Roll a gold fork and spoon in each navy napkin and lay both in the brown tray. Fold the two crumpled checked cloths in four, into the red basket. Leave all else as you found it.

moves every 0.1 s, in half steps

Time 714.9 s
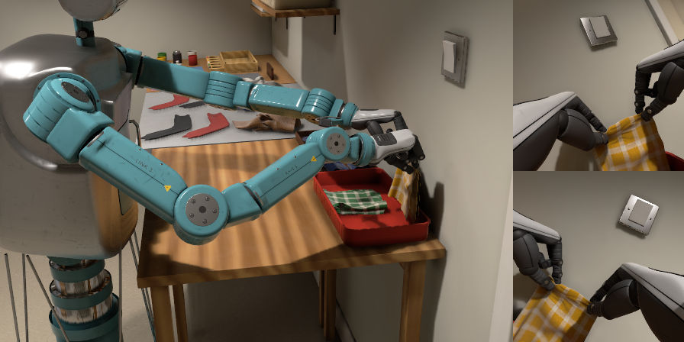C521 R577607533554575539582442497000t515538626i518552626m507545564e471606478 L578607555551575458418557502000t512463625i517449626m507455564e474585618

R512510495 L513510493
R510510495498502498500 L512512495
R508508495 L513512493500502498500
R508510495 L512512495
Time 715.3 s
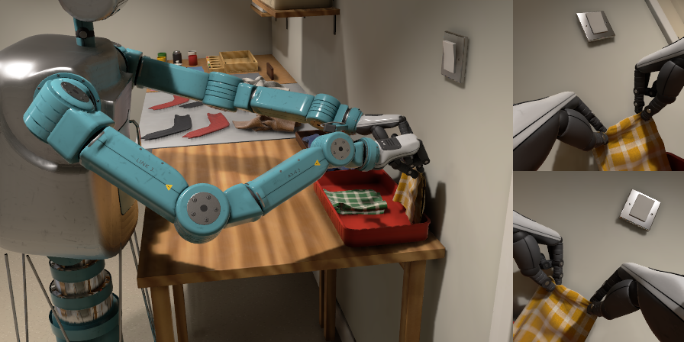C521 R579609531555574538581442497000t515538626i518552626m507545564e471606479 L581610554552574457419558503000t512463625i517449626m507455564e474584613

R510510495 L510512495e504484474
R508510495500502498500 L508512495
R502510496 L504512498
R496514498 L496514498
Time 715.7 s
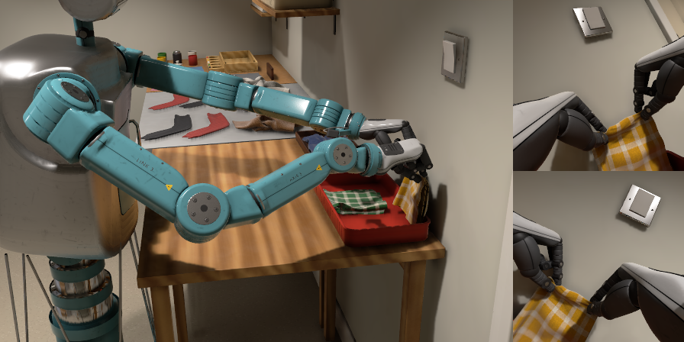C521 R580611531556574538581441496000t515538626i518552626m507545564e471606480 L582612553552574457419559503000t512463625i517449626m507455564e474582608

R494514498 L494516500
R492514497 L494516500
R490510497 L492514499
R488506497500498502500e495502486 L490510499
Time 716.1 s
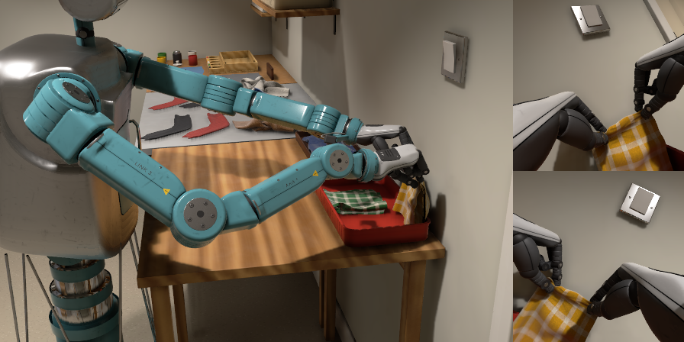C521 R578614530556574538581441497000t515538626i518552626m507545564e470608479 L580615553552574457419559503000t512463625i517449626m507455564e473585609

R486504499e496500482 L486508499e498508522
R486504499500498502500e493504485 L484506497e498508524
R486506499 L482502499500498502500e498510522
R486504497500498502500 L482504499e496512520
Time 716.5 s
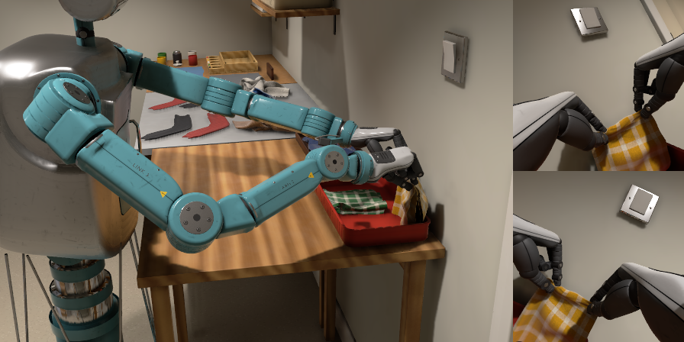C521 R575615530554575539582442498000t515538626i518552626m507545564e468609476 L577616552552574458419558502000t512463625i517449626m507455564e473588614

R484504497 L484502499502498502500e497510518
R484506499500498502500 L482504497
R486504499502498502500 L482502499500498502500
R488502499502498502500 L482502499
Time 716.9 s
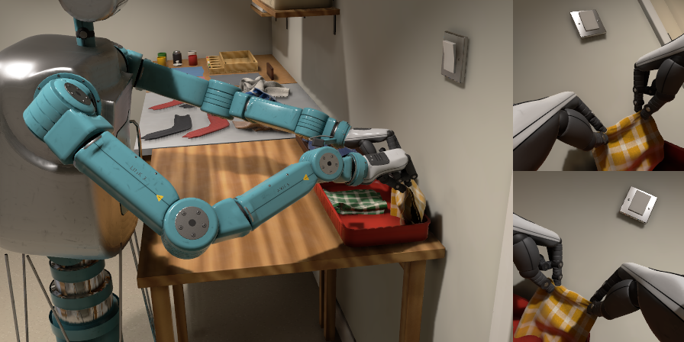C521 R572616530552575540582443499000t515538626i518552626m507545564e466610474 L573617552551575459418557501000t512463625i517449626m507455564e472590618

R486504499500498502500 L484502499500498502500
R486506499500498502500 L484502499
R486504499500498502500 L484502499500498502500
R486504497500498502500 L482504499500498504500
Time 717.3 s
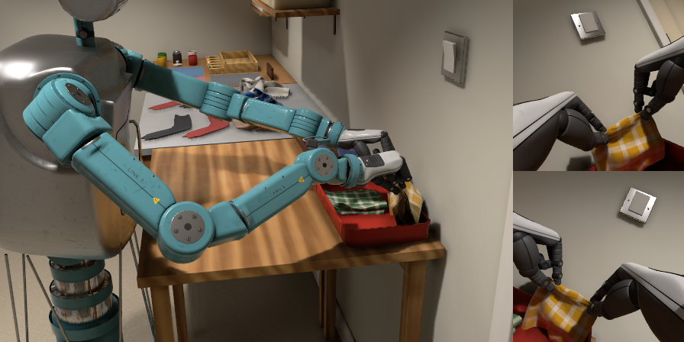C521 R569617529551576540583445500000t515538626i518552626m507545564e465611472 L569617552551576459417556500000t512463625i517449626m507455564e471592620

R486504497500498502500 L482504499
R486504499500498502500 L484502499500498502500
L490500499
hold
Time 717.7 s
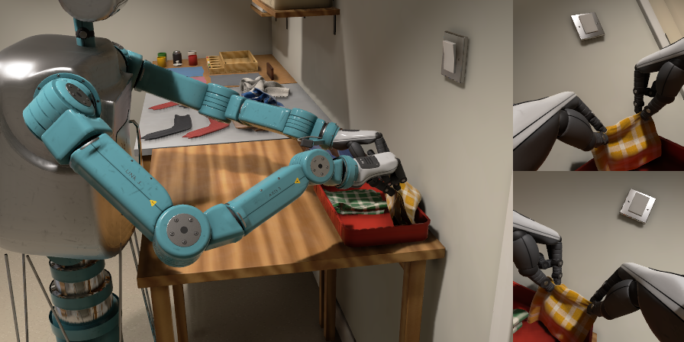C521 R567617529550577541584445501000t515538626i518552626m507545564e463612470 L566618551550577460416555499000t512463625i517449626m507455564e470594622

hold
hold
hold
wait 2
R492504499500498502500 L494504500500500502500
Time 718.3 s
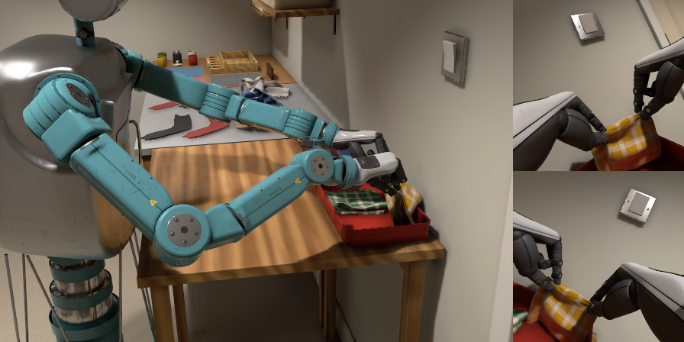C521 R567617529550577541584445501000t515538626i518552626m507545564e464611470 L566618551550577460416555499000t512463625i517449626m507455564e470594622

R486506497 L486506499
R482508497500498504500 L482506499500498502500
R482508499 L482506497500498504500
R484508499500498504500 L482506497500498504500
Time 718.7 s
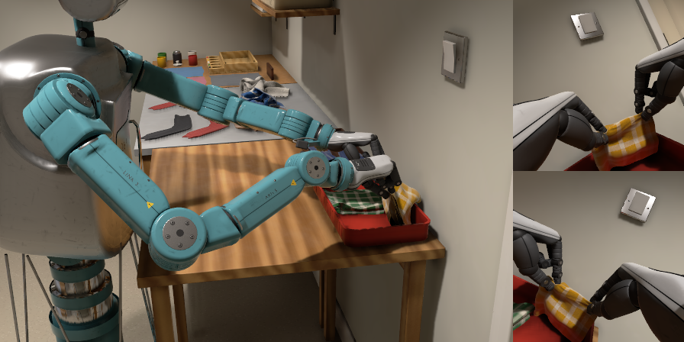C521 R563619529547578541585447502000t515538626i518552626m507545564e462612468 L563619551549578460415553498000t512463625i517449626m507455564e469595624

R484506497 L482506499502498504500
R484506497500498504500 L482504499
R484508499502496504500 L482506499500498504500
R484510499 L484508499e498502506
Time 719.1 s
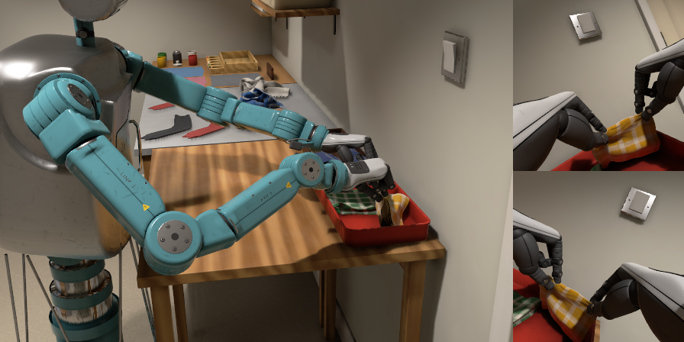C521 R560621528544579542586450503000t515538626i518552626m507545564e460613465 L559620551548579461414551497000t512463625i517449626m507455564e468597625

R484510499500498504500 L484510497500498504500
R486510499 L484510499500498504500
R486512499500500504500 L484512499500500504500
R486512499500498504500 L486512499500500504500
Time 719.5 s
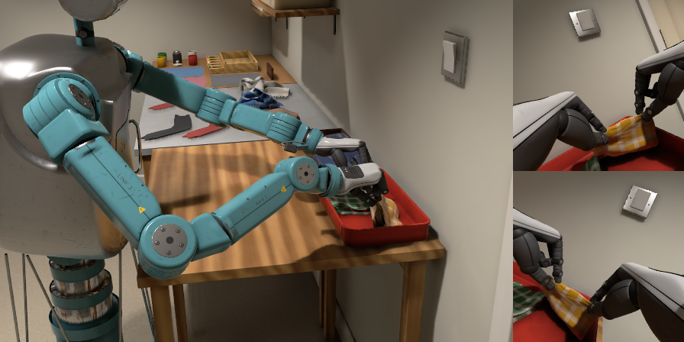C521 R557623528542580543588452504000t515538626i518552626m507545564e458614464 L556623550546580461412548496000t512463625i517449626m507455564e467598626

R488512499500498504500 L486512499500498504500
R488512499500500504500 L486512499500498504500
R488512499500500504500 L486512499500500504500
R486512497500498504500 L486510499500500504500
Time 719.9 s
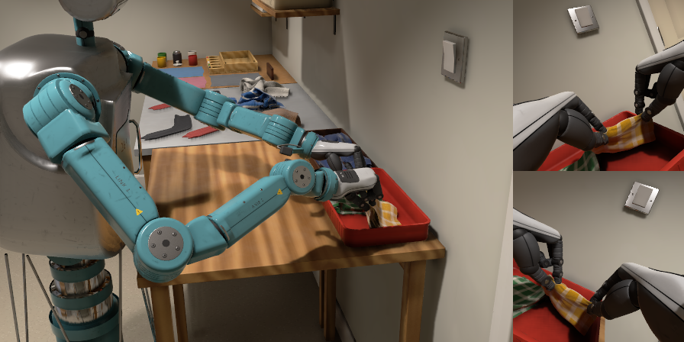C521 R554626528539581543589454505000t515538626i518552626m507545564e456614463 L553625550544581461411546495000t512463625i517449626m507455564e466600627

R488512497500498504500 L488510499502498504500
R492508499 L492508499
R498502502500500502500 L496504500500500502500
R500500500
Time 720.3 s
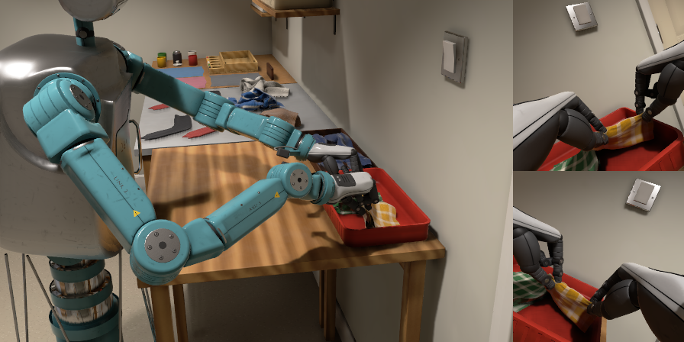C521 R552627527537582543590456506000t515538626i518552626m507545564e455614462 L551627550542582462410544495000t512463625i517449626m507455564e466601627

hold
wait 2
R500502500 L500502500
R496504500500498502500 L496504500
R494508501 L492508499500498502500
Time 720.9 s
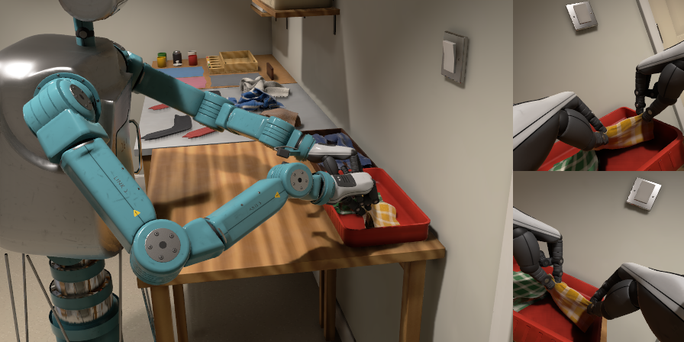C521 R552628527536583543590457506000t515538626i518552626m507545564e455614462 L550627550542582462410543495000t512463625i517449626m507455564e466601627

R494508501500498502500 L492508501500498504500
R494508501500498504500 L494508500500498504500
R494508500 L494510500500498502500
R496508500500498502500 L492510499500498502500
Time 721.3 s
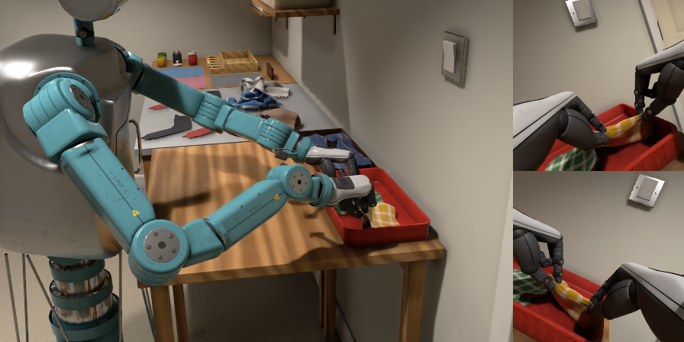C521 R550630528534583543591459507000t515538626i518552626m507545564e455614461 L549629550541583463409541493000t512463625i517449626m507455564e465602627

R494510500500498502500 L492508501500498502500
R496510500500498504500 L494508501500498504500
R496510502500498504500 L494510500500498504500
R498508502500498504500 L494510500500498504500
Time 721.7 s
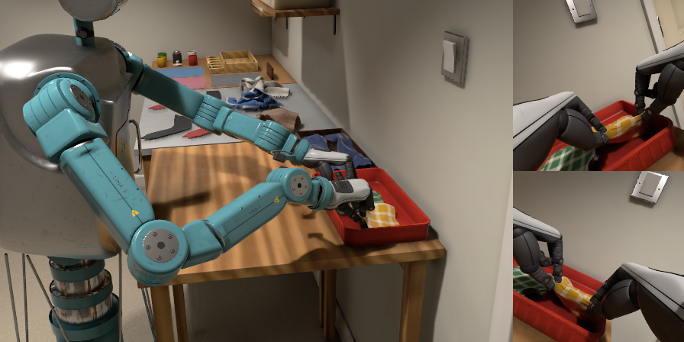C521 R549632528532584544592461509000t515538626i518552626m507545564e455614461 L547631550539584463408539492000t512463625i517449626m507455564e464603627

R498510500500498504500 L494510500500498504500e502498500
R498510500500498504500 L496510500500498504500
R500510502500498504500 L498510502500498504500
R500510502500498504500 L496512502500498504500
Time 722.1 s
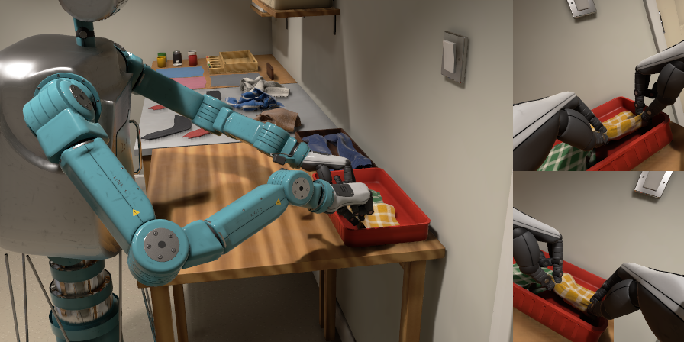C521 R549634528529585544593463510000t515538626i518552626m507545564e455614460 L546633550538585463408537490000t512463625i517449626m507455564e465603627

R500510502500498504500 L496512502500498504500
R498508500 L498510500500498504500
hold
R500502500
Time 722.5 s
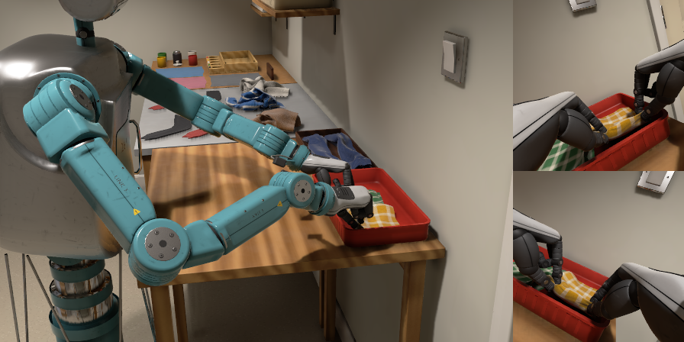C521 R548636528527586544593465511000t515538626i518552626m507545564e455614460 L546635550536586464407534489000t512463625i517449626m507455564e464604626

hold
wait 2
R500498500t500511496i500491497m500499501 L502498500i502508497
R502496500t500505498i499498499m500499504 L502496500t503497498i500501499m500501503
R504496500t500496499i498511501m500500506 L502496500t503504500i498490501m500500506
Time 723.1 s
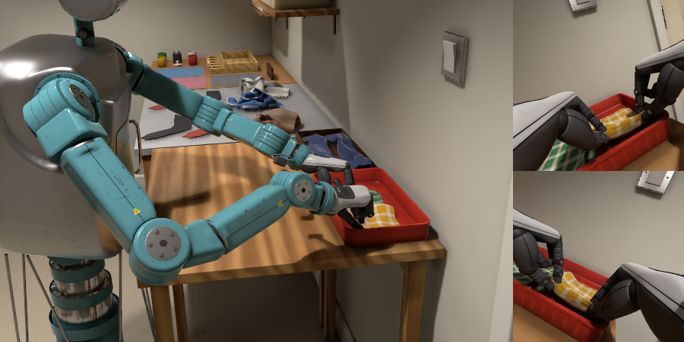C521 R549635528527586544593465511000t514537625i517552626m507544566e456613460 L546635550536586464407534489000t513462624i517448626m507456565e464603626

R504496500t501492499i498515501m500500506 L502496500t503508500i498486501m500500506
R502496500t501492499i499515499m500500506 L504496500t502509500i498487499m500500506
R502496500i499508498m500499505 L504496500t501506500i500493499m500500502
R502496500t500498500i500502499m500500502 L502496500i500498499m500500502
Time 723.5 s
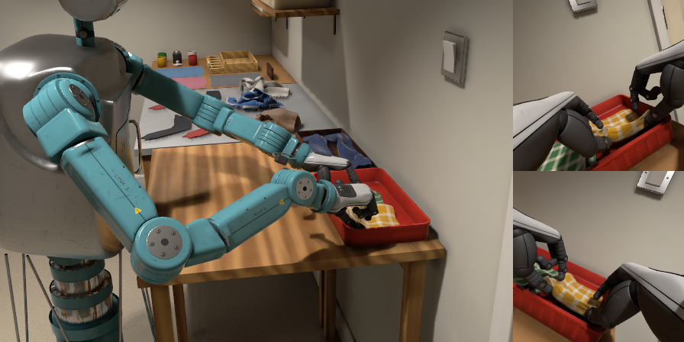C521 R549634528527586544593465511011t515529624i515565625m507544573e456613461 L547634550536586464407534489010t515471624i515435625m507456571e465603626

R502496500m500500502 L502496500m499500502
Ri500499500m500500501
hold
Lm500500501
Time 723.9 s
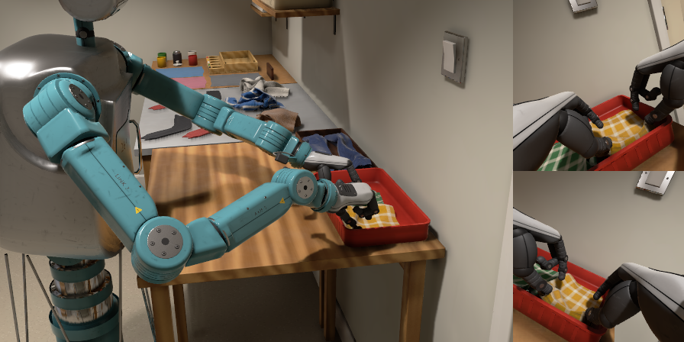C521 R550634528527586544593465511010t515529625i515564625m507544574e456613461 L547634550536586464407534489011t515471624i515435625m506456573e465603626

hold
hold
hold
hold
R502486500 L500486500
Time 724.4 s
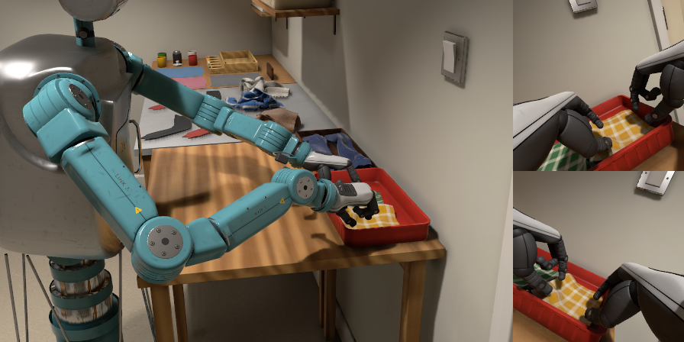C521 R550634528527586544593465511010t515529625i515564625m507544574e456613461 L547634550536586464407534489010t515471624i515435625m506456574e465603626

R502472500e511484491 L500472500
R500466500e511482491 L500466500
R498466500 L500466500
R500466500 L498466502
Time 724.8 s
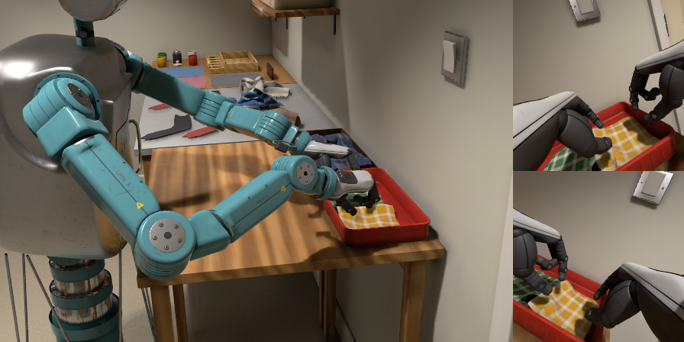C521 R550626528527586544593465511010t515529625i515564625m507544574e458610459 L547626550536586464407534489010t515471624i515435625m506456574e466600627

R500468498 L498468502
R498468496 L496466502
R497466494 L496466504e507482511
R497466494 L494468503e507482511
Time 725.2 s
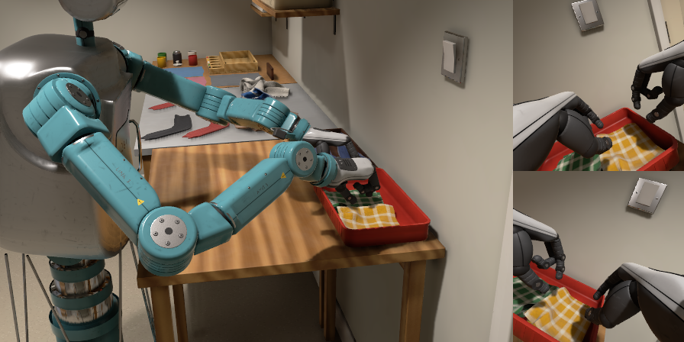C521 R549619527527586544593465511010t515529625i515564625m507544574e460607458 L546619551536586464407534489010t515471624i515435625m506456574e468597628

R496468496 L494468503e507484509
R497468494 L494468503
R497468494 L494468505
R495468494 L494468503
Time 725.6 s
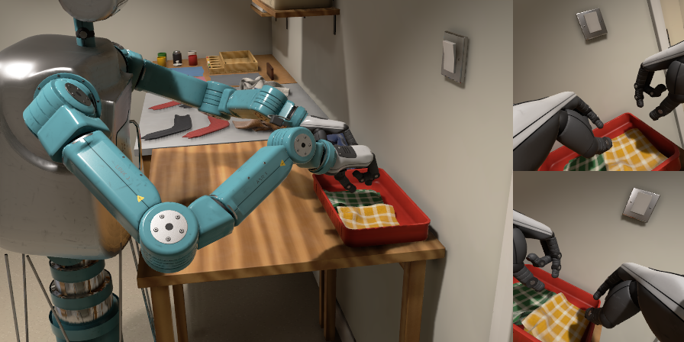C521 R548612526527586544593465511010t515529625i515564625m507544574e461605456 L544612552536586464407534489010t515471624i515435625m506456574e469594630

R497470494 L494470503
R498480496 L498480502
hold
hold
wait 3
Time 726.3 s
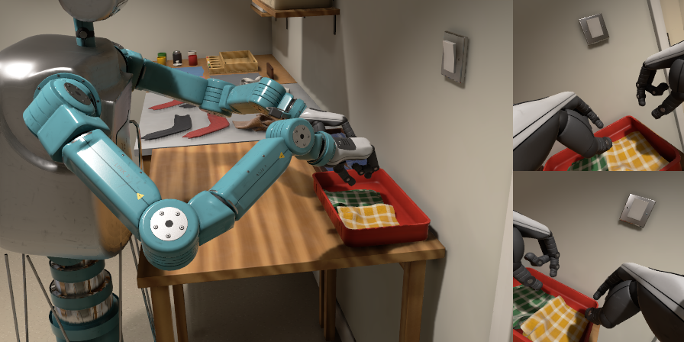C521 R548609525527586544593465511010t515529625i515564625m507544574e462603456 L544609552536586464407534489010t515471624i515435625m506456574e469592631

L498500500
hold
hold
hold
R479500490500504502500t500494500i500506500 L473498516500494502500t500506500i500494500
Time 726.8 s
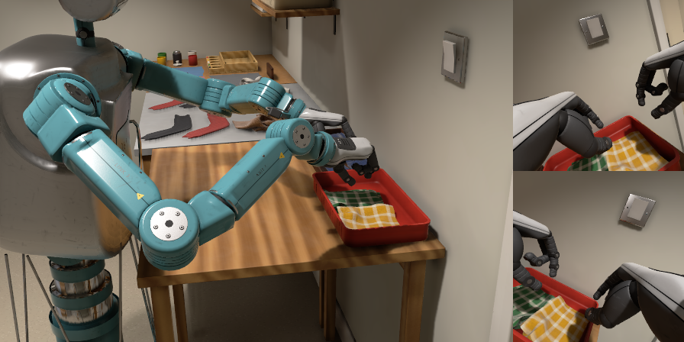C521 R548609525527586544593465511010t515529625i515564625m507544574e462603456 L544609552536586464407534489010t515471624i515435625m506456574e469592631

R457500482500510504500t500489500i500511500 L447498530500488502500t500512500i500488500
R450498478500512502500t500484500i500516500 L437496537500486502500t500517500i500483500e483510537
R452498478498512502500t500482500i500518500 L437496539500486502500t500519500i500482500e485506537
R451500480498512504500t500481500i500518500 L437498539502488504500t500519500i500482500
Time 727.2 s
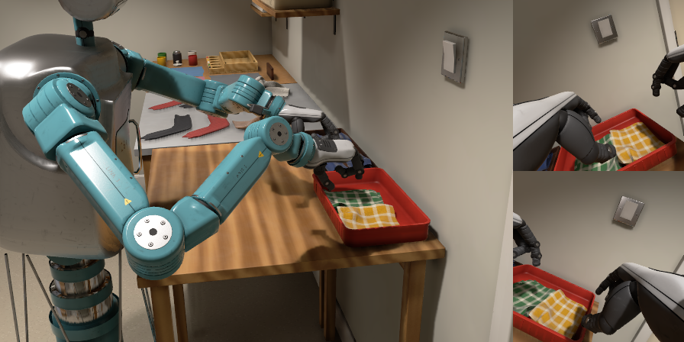C521 R538609521529586541594467504032t515515625i515579625m507544574e456604450 L531608560538586467408533480034t515487625i515419625m506456574e466595638

R451502480500512504500t500485500i500515500 L437500539502488504500t500514500i500487500
R451506480500508504500 L439508539500492504500
R453514482 L440518541500498504500
R455518484498498504500 L444522544500500506500
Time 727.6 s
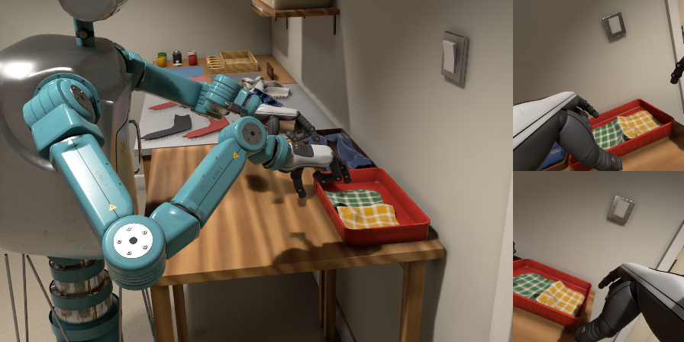C521 R528610516529587539595469498054t515500625i515594625m507544574e449605445 L518610568538587468408531475054t515501625i515406625m506456574e461598646

R455520484500498506500 L444522542501502506500e468506548
R453522482500498506500 L445524540502502504500e464504549
R453522484500498506500 L444524542500502504500e460506549
R455520484500498506500e463480467 L444524542500502506500e458506549
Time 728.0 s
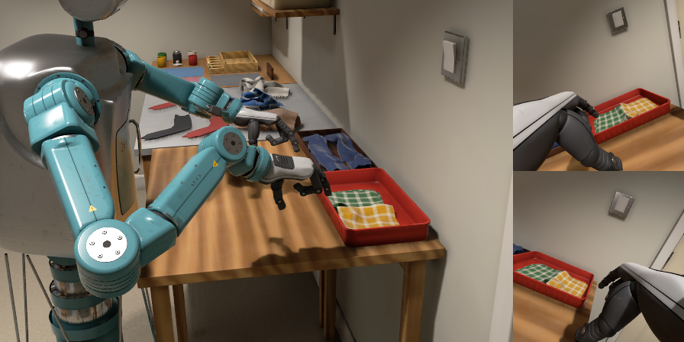C521 R518615513525589539596473499055t515500625i515594625m507544574e440603438 L506614577535588468407528477055t515501625i515406625m506456574e453600656

R459520485500498504500 L449522538e458504545
R473512490 L468512523500500504500
L487504507
L500502500
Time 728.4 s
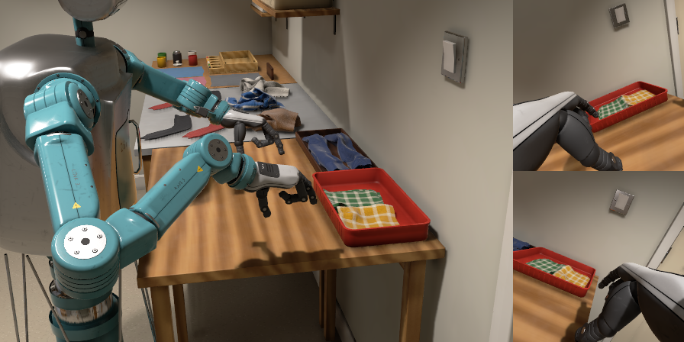C521 R511617511524589539597474500055t515500625i515594625m507544574e435600434 L498617582532589468406525477055t515501625i515406625m506456574e447600662

R502502500
hold
hold
hold
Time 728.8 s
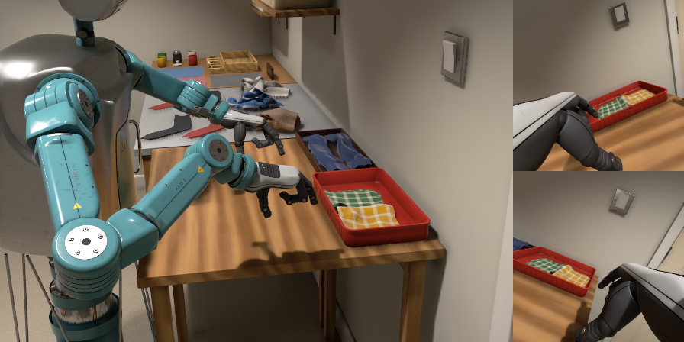C521 R512618511523589539597474500055t515500625i515594625m507544574e435601434 L498618582532589468406525477055t515501625i515406625m506456574e447600662

hold
hold
hold
hold
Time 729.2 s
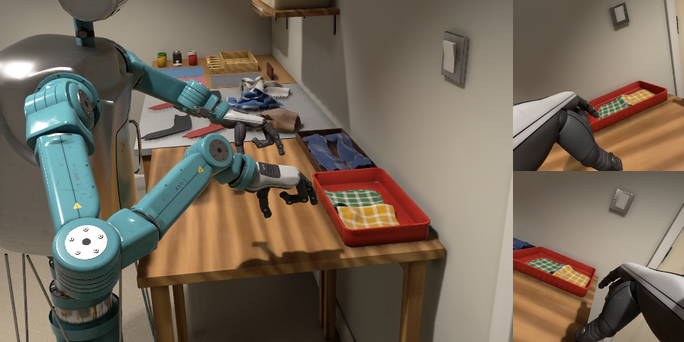C521 R512618511523589539597475500055t515500625i515594625m507544574e435601434 L498618582532589468406525477055t515501625i515406625m506456574e447600662

done
